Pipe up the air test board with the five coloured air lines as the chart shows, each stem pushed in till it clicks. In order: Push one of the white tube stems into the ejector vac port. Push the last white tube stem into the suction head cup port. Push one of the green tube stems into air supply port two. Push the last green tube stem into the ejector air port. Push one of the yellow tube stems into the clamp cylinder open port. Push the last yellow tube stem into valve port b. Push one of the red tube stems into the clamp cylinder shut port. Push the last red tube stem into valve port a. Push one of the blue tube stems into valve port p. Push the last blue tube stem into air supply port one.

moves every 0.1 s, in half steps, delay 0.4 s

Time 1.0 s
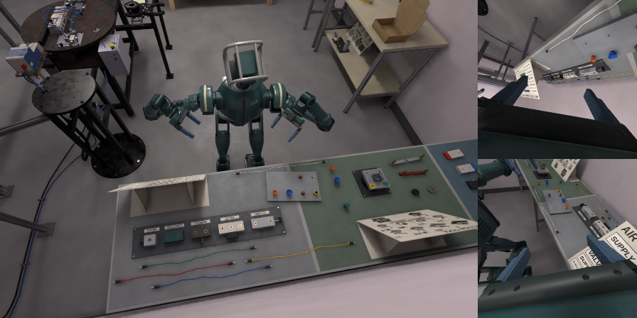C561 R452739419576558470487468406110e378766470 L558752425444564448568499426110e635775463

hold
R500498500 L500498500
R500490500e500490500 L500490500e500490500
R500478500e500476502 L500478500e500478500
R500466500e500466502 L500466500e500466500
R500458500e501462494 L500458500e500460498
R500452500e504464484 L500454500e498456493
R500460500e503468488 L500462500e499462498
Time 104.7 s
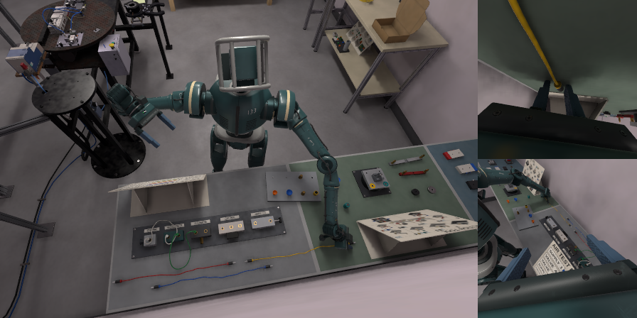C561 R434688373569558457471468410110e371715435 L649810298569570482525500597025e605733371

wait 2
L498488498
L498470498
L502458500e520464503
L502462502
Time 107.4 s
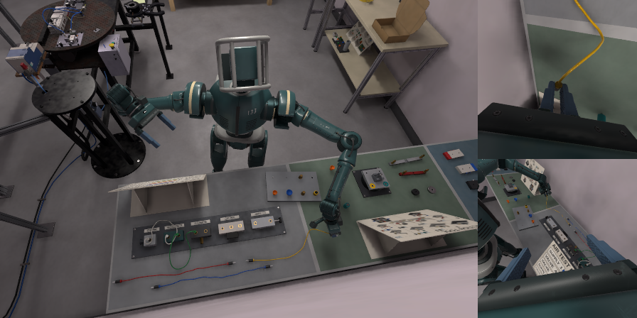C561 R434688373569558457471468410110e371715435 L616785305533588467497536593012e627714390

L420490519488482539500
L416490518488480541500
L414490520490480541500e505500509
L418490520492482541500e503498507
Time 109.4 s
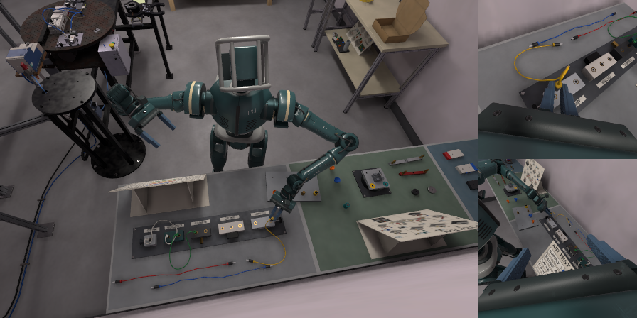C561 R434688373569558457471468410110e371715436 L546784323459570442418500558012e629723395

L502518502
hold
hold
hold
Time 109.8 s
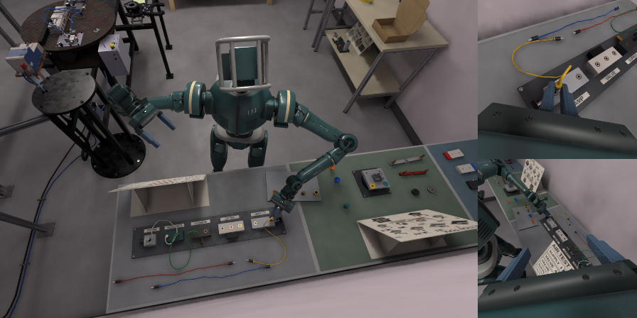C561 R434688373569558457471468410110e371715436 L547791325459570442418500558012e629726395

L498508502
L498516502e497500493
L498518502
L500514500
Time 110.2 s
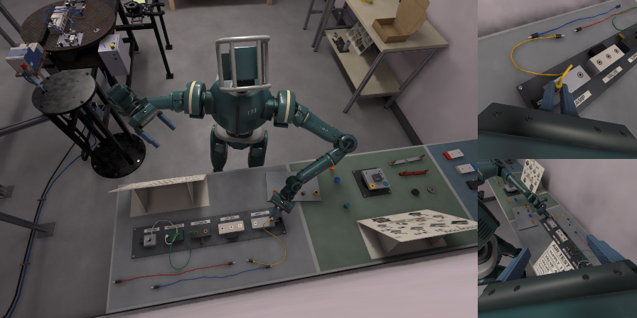C561 R434688373569558457471468410110e371715436 L547792325459570442418500558012e628727395

L502510500
hold
hold
L502514500
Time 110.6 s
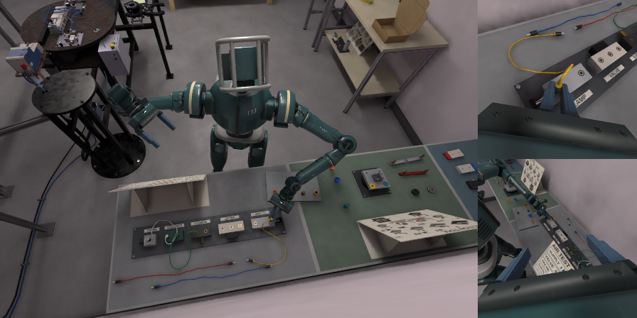C561 R434688373569558457471468410110e371715435 L546795325459570442418500558012e628727394

L502522500
L502528500502500498500
L504530503
L506532503
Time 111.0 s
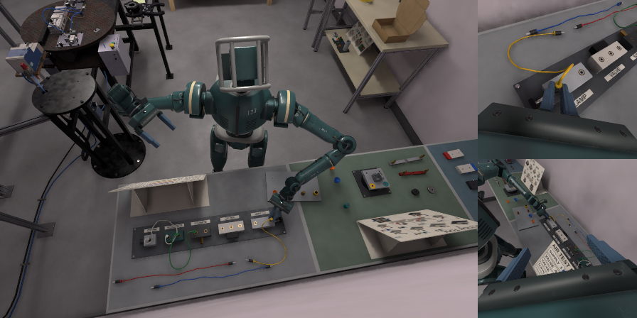C561 R434688373569558457471468410110e371715435 L546796325458570442419500558012e628728394

L505532505
L507530507
L509532509
hold
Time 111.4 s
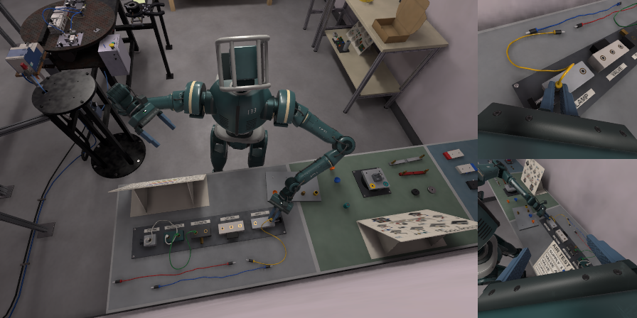C561 R434688373569558457471468410110e371715435 L546798325458569441419500558012e627729394

hold
hold
L507524505
L505514505
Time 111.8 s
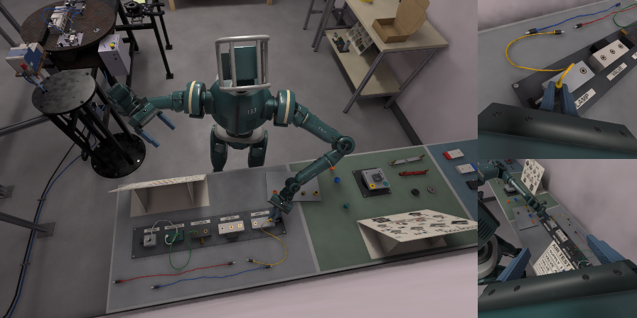C561 R434688374569558457471468410110e371715435 L546798325457568440419500559012e628730395

L502506502
L502498500
L502496500
hold
L502496500
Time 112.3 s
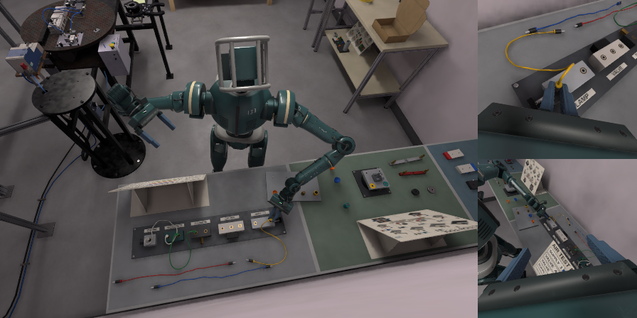C561 R434688373569558457471468410110e371715435 L546798325458569441419500558012e628729395

hold
hold
L502498500
L502500500498500500515
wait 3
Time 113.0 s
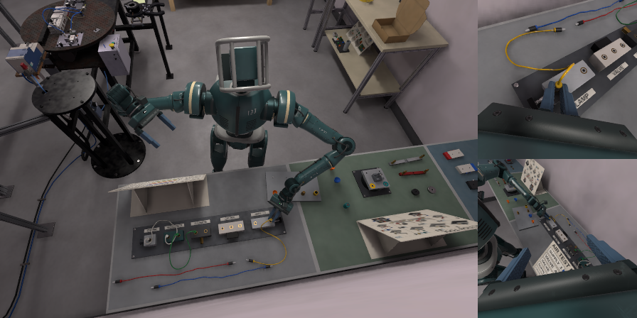C561 R434688373569558457471468410110e371715435 L546798325459571443419500558012e627729394

L502498502
L512480518
L522456531
L523434534
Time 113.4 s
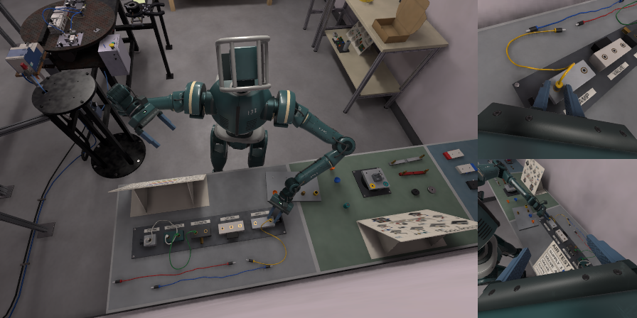C561 R434688373569558457471468410110e371715435 L547798325459570442419500558027e627729394

L518422527500500500504
L508424515
L501432504
L500460500
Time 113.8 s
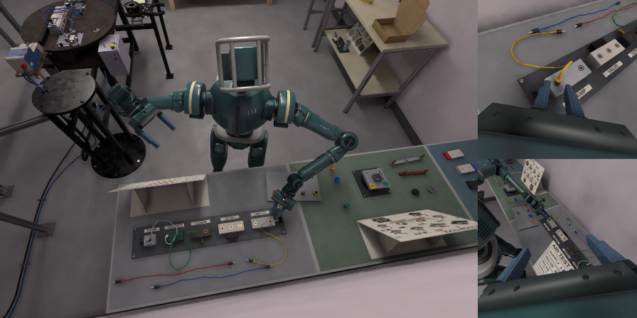C561 R434688373569558457471468410110e371715435 L550792329459570442419500558027e630726398

L500486500
hold
L500500498
hold
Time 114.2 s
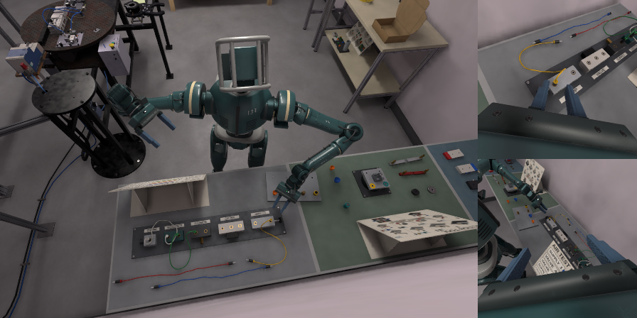C561 R434688373569558457471468410110e371715435 L551776332459570442419500558031e634719405

hold
B500500499
B498500492
B495501479
B492503464
B489504452
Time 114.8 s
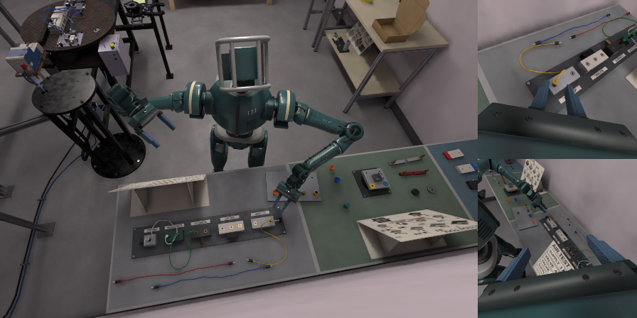C561 R434688373569558457471468410110e371715435 L551776332459571442419500558031e634718406

B487505442
B486506434
B485507429
B484506428
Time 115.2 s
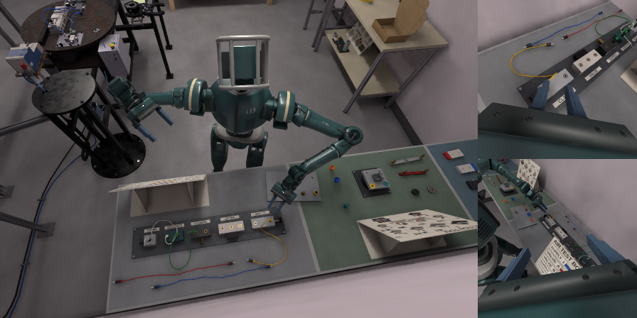C561 R429688381566558452464468412110e371715445 L543776331454571446424500564031e632718400

B485506431
B486506436
B488505445
B490504455
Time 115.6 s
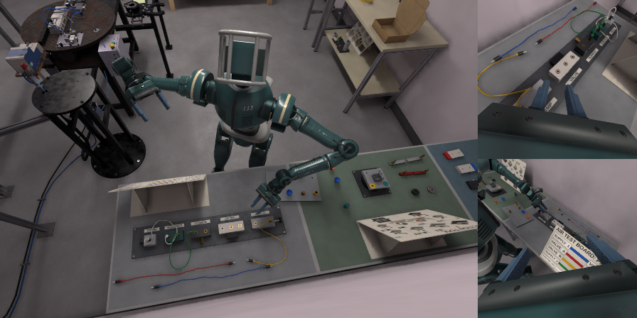C561 R420688407553558438445468423110e378715486 L519776333443571458440500580031e620718377

B493502468
B496501483
hold
hold
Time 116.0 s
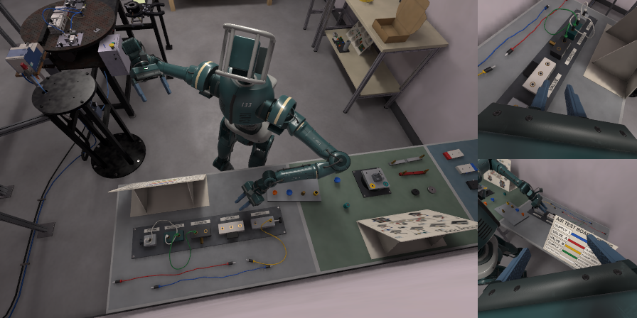C561 R417688426542558430434468433110e387715508 L503776337437571467454500589031e611718366

hold
hold
hold
L507504484511484502503
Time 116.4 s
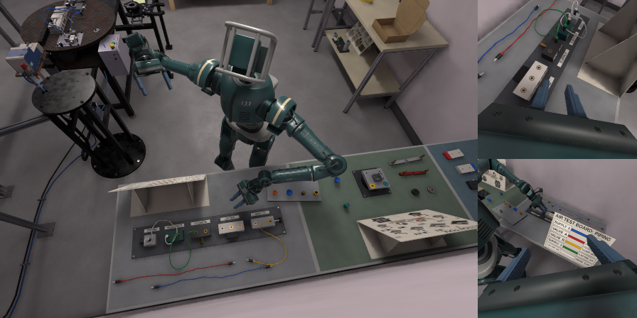C561 R416688432539558429431468436110e391715517 L498776338436571470458500591031e607718362

L514510469524468506505
L517512461529460508500
L518512459531458509500
L520514456534456511500
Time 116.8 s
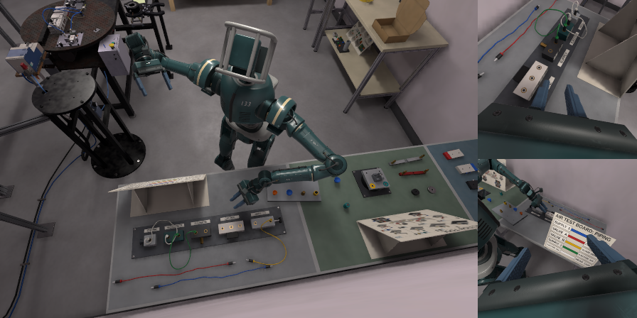C561 R416688432539558429431468436110e391715517 L498776338436571470457499590031e607718362

L520512456532454511504
L518510463530460510500
L515510466527464509500
L514510465528462511500
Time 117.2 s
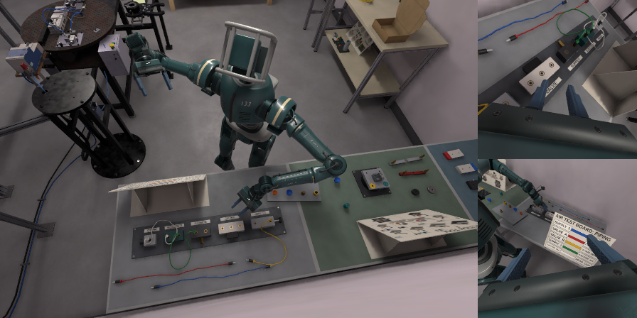C561 R416688432539558429431468436110e391715517 L502779330442574468432478570036e606719362

L515512462528458513505
L519512461531456514500
L519512461532456516500
L517510461532456516500
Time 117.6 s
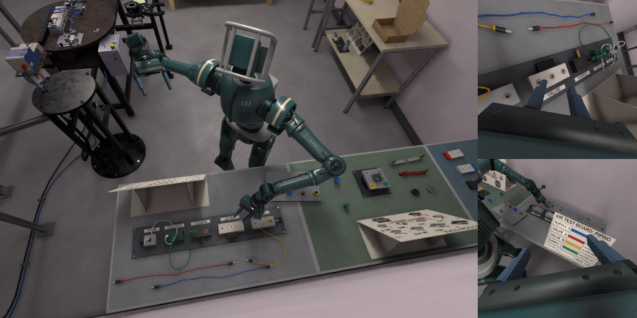C561 R416688432539558429431468436110e391715517 L506781320447578468417458535040e605720361

L517510461532458516505
L515512462532458518500
L515512462531456518500
L515510462531458518500e491498493
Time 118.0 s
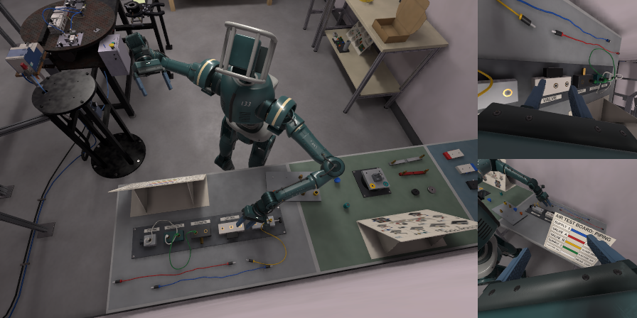C561 R416688432539558429431468436110e391715517 L510784313449580469416446500045e604720360

L517510461532458518503
L515510460533458519500
L514510463531458520500
L515510462531458520500
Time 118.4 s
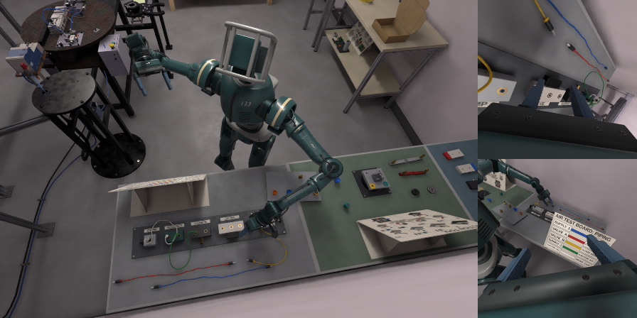C561 R416688432539558429431468436110e391715517 L513786304448581472430441460050e603722359

L516510464533460519500
L514510465533460519500
L514508463532460522500
L514510463532460522500
